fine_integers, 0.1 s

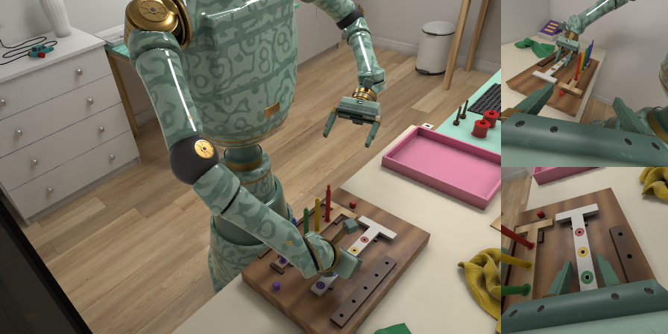R 486 -121 815, 0 71 -71, 100 0 -1, 45. L 302 129 945, 22 -89 -39, -97 -24 0, 110. Base. Camera 799 -661 1588, -59 51 -62, 70 71 -9
48616,-12112,81495,-17628,-17524,-7254,4497,30196,12928,94535,17063,-13449,11319,11000,0,0,0

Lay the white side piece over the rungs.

48640,-12103,81457,-17660,-17603,-7277,497,30174,12932,94537,17062,-13449,11319,11000,-4,2,0
